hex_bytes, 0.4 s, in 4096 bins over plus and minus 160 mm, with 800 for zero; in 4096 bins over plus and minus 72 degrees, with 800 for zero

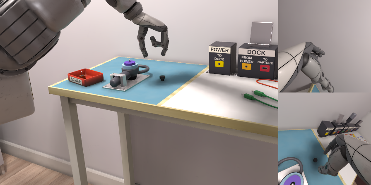R 33 277 1098, -2 100 8, 100 1 7, 27, tips 14 21 134, 17 81 136, 7 47 80, -11 44 71. L -459 78 1394, 99 -4 10, 9 -17 -98, 104, tips 9 10 133, 25 -112 135, 6 -113 135, -11 -113 131. Base. Camera 1185, -2 36 93, 100 7 0

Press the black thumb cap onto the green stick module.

70092AA3D881B876B5BE4800800800800800800800800800800800800801803804800800800000800800800800800800800800800800800800800800800
